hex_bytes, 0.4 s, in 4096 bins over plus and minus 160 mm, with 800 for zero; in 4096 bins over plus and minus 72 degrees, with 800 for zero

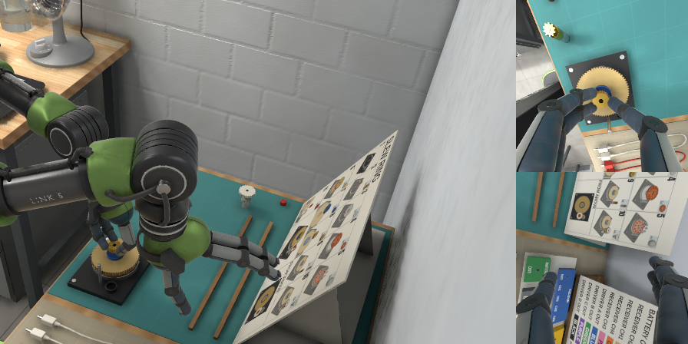R 23 620 512, 62 78 5, 78 -62 5, 126, tips 0 -75 146, 12 74 147, -12 74 147. L -183 789 733, -1 100 5, 78 4 -62, 14, tips 0 17 146, 12 -15 146, -12 -14 146. Camera 854, 7 62 78, 99 -11 0

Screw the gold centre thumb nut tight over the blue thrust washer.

8008008008008008000008008008008008008008008008007F6803815800800800FFF800800800800800800800800800
